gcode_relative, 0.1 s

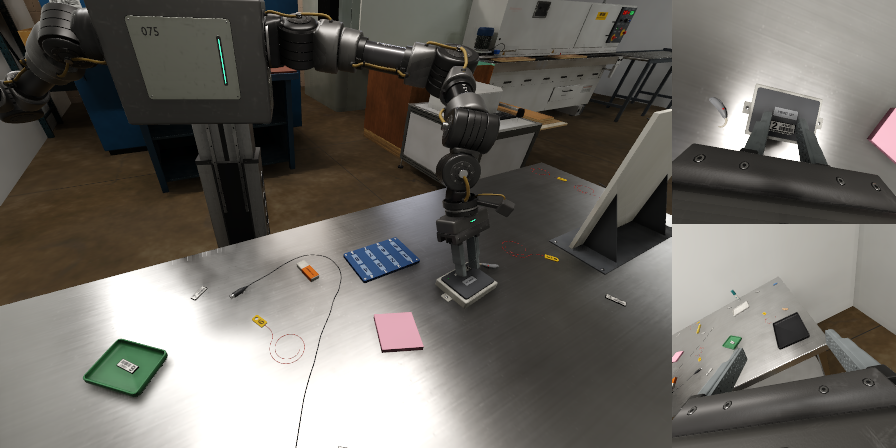R 384 -464 238, 89 21 -39, 15 -97 -17, 110. L 523 591 51, 38 19 -90, 44 -90 0, 35. Base. Camera 952 232 497, -80 13 -59, 13 99 3

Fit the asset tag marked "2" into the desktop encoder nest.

T2 G91 G1 X1.7 Y1.0 Z0.0 A0.0 B0.0 C0.0 S29.0
